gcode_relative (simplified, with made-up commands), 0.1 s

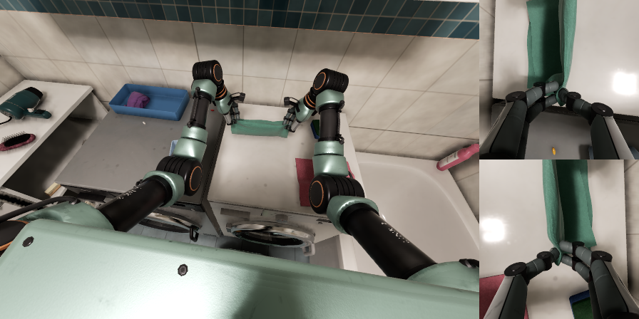R 650 -108 953, 16 30 -94, 99 -1 16, 0, tips 0 -7 142, 12 8 145, -12 8 145. L 649 110 954, 17 -30 -94, -99 -2 -17, 0, tips 0 6 142, 12 -9 145, -12 -9 145. Base. Head 9 57. Camera 124 10 1482, 53 8 -84, 15 -99 0

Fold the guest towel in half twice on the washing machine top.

T1 G91 G1 X-11.5 Y0.0 Z-10.9 A0.2 B1.7 C0.2 S0.0
T2 G91 G1 X-11.4 Y-0.3 Z-11.2 A-0.3 B1.6 C-0.2 S0.0
